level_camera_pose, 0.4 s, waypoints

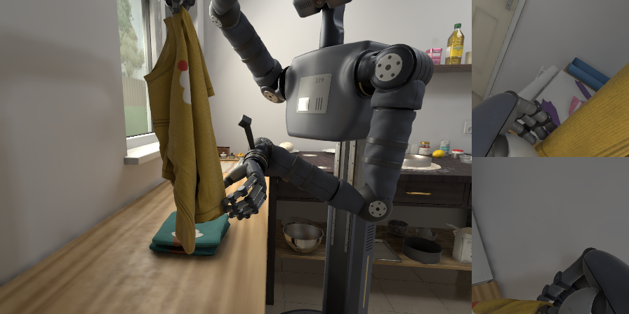R -102 -185 517, -28 96 7, -83 -21 -51, 0, tips 15 40 125, 21 53 126, 2 48 126, -13 47 122, -28 49 109. L -30 174 513, -76 43 -49, -54 0 84, 43, tips 15 -18 124, 21 -76 126, 4 -75 126, -12 -75 121, -28 -76 109. Base. Camera 1206, 0 17 99, 100 0 0
R475454379472596507417479449000t500500500i500500500m500500500r500500500l500500500 L493544378424543451446500584043t500500500i500500500m500500500r500500500l500500500 B500500500

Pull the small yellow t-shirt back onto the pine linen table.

Rt505539478i498476489m503488493 L493544378424543451446500584028t500494500i500510500m500509500r500507500l500509500
